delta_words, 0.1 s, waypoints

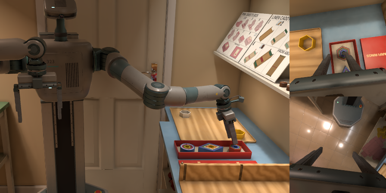R -376 420 1044, 0 100 0, 95 0 32, 128. L 461 629 1362, 34 94 3, 7 0 -100, 60. Base. Camera 694, 1 30 95, 100 -4 0

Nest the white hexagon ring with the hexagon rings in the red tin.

R right 0 tipaway 0 L left 32 away 84 tipaway 0 B500500500
